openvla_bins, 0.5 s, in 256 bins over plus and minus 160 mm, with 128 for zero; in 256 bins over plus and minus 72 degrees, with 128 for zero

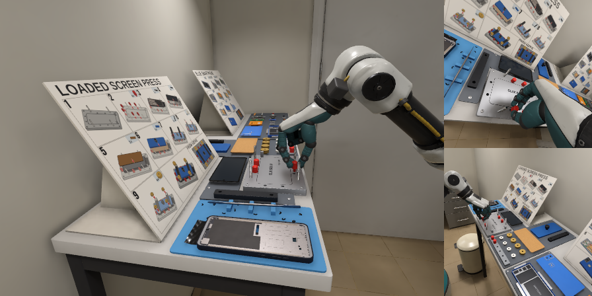R 168 31 528, 6 95 31, -84 -12 54, 6, tips 14 35 124, 24 56 126, 6 56 125, -10 43 56, -22 42 51. Base. Camera 240, -6 -95 -31

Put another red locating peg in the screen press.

127 132 129 128 128 128 0 128 128 128 128 128 128 128 128 128 128 128 128 128 128 128 128 128 128
